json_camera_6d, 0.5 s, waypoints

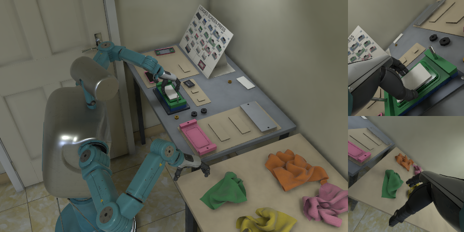R 65 229 1406, 2 73 68, 97 -17 15, 96, tips 15 -12 123, 21 106 124, 4 106 125. L -19 -139 2002, 2 75 67, -92 28 -29, 59, tips 15 -10 125, 21 -84 126, 4 -84 125. Base. Camera 1318, -2 -73 -68
{"right": {"position": [0.065, 0.229, 1.406], "rotation": [-0.229, -0.657, 0.718, 0.973, -0.171, 0.153], "gripper": 0.096, "thumb": [0.015, -0.012, 0.123], "index": [0.021, 0.106, 0.124], "middle": [0.004, 0.106, 0.125]}, "left": {"position": [-0.019, -0.139, 2.002], "rotation": [0.398, 0.605, -0.690, -0.917, 0.276, -0.287], "gripper": 0.059, "thumb": [0.015, -0.010, 0.125], "index": [0.021, -0.084, 0.126], "middle": [0.004, -0.084, 0.125]}, "base": [0.000, 0.000, 0.000]}

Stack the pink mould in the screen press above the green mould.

{"right": {"position": [0.065, 0.229, 1.406], "rotation": [-0.228, -0.657, 0.718, 0.973, -0.171, 0.153], "gripper": 0.096, "thumb": [0.015, -0.012, 0.123], "index": [0.021, 0.106, 0.124], "middle": [0.004, 0.106, 0.125]}, "left": {"position": [-0.020, -0.159, 1.984], "rotation": [0.398, 0.605, -0.690, -0.917, 0.276, -0.286], "gripper": 0.059, "thumb": [0.015, -0.010, 0.125], "index": [0.021, -0.083, 0.126], "middle": [0.004, -0.084, 0.125]}, "base": [0.000, 0.000, 0.000]}
